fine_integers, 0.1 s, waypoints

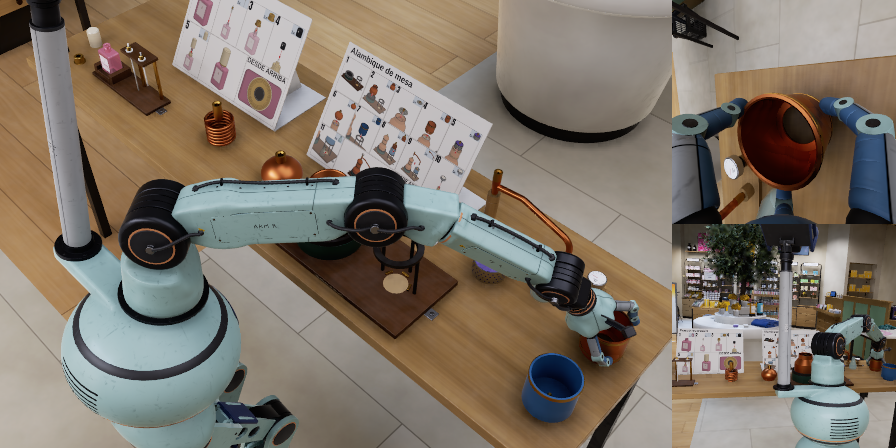R 526 -617 56, 48 -33 -82, -68 45 -58, 90, tips 0 -52 146, 46 26 146, -46 27 146. Base. Camera -460 -861 1307, 48 48 -73, 71 -71 0
52641,-61706,5626,-13001,24256,-7777,8952,0,-5218,14602,4581,2582,14641,-4633,2676,14648,0,0,0

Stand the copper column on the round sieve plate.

51228,-56049,10626,-14528,23350,-7316,7550,0,-3867,14500,2207,1312,14237,-2299,1354,14252,-2,1,-3
